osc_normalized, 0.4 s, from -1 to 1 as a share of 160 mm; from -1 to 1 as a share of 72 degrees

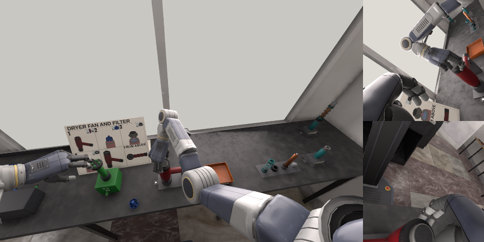R 468 27 191, 0 0 -100, -86 51 0, 52, tips 15 11 124, 23 78 126, 7 77 126, -10 43 56, -22 42 51. L 396 306 344, 31 -22 -93, -42 84 -34, 50, tips 15 -14 125, 23 -79 125, 6 -80 125, -10 -40 66, -21 -39 59. Base. Camera 115 -9 811, 71 -10 -69, -14 -99 0

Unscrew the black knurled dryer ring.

[-0.003, -0.004, -0.004, 0.002, 0.002, 0.174, -0.17, 0.002, -0.145, 0.017, 0.009, 0.079, 0.008, 0.000, 0.085, 0.020, 0.000, 0.000, 0.000, 0.000, 0.000, 0.000, 0.000, 0.000, 0.000, 0.000, 0.000, 0.000, -0.04, 0.000, 0.000, 0.000, 0.000, 0.000, 0.000, 0.000, 0.000, 0.000, 0.000, 0.000, 0.000, 0.000, 0.000, 0.000, 0.000, 0.000, 0.000]
